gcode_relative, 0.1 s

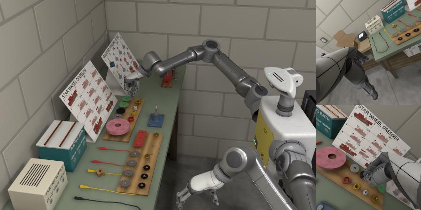R 727 -404 153, 1 1 -100, 99 -14 1, 0, tips 18 47 133, 26 58 136, 6 54 133, -11 46 60. L 461 402 202, 0 0 -100, -100 0 0, 104, tips 9 10 133, 25 -112 135, 7 -113 135, -11 -113 131. Base. Camera 610 1180 1083, -1 -85 -53, -100 2 0

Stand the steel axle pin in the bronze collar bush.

T1 G91 G1 X-11.2 Y-21.0 Z-0.1 A0.4 B-0.4 C0.1 S0.0
